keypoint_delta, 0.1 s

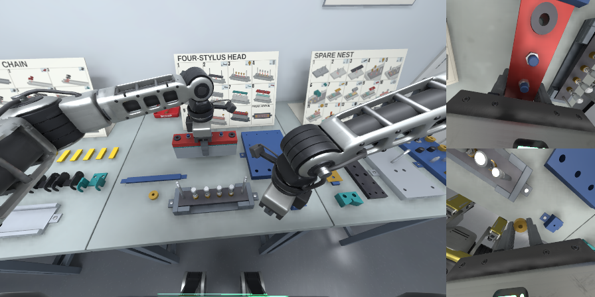R 124 372 144, 0 100 0, 63 0 78, 25. L -59 365 339, 0 100 0, 8 0 -100, 44. Base. Head 0 48. Camera 1310, 0 74 67, 100 0 0

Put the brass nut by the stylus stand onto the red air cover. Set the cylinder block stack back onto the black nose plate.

R520482514516500520484500480 L500451499499500510501500490 B500500500 E501500
